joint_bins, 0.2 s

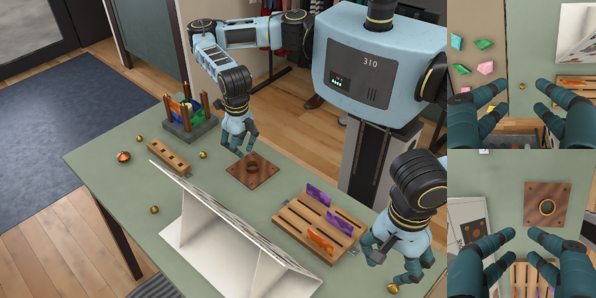R joints 85 55 -83 125 -90 95 70, 383 -170 165, -1 -1 -100, -100 -1 1, 14, tips 18 -15 131, 19 15 131, -19 15 131, -19 -16 131. L joints 99 64 -85 98 -84 103 -55, 476 323 251, 0 0 -100, 0 -100 0, 34, tips 19 25 131, 19 -25 131, -19 -25 131, -19 25 131. Torso joints 727. Base. Camera 902 434 895, -45 -59 -67, -74 67 -10

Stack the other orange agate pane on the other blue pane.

126 84 121 105 120 125 149 33 128 128 128 128 128 128 128 128 128 128 128 128 128 128 128 129 128 128 128 77 128 128 128 128 128 128 128 128 128 128 128 128 129 128 128 128
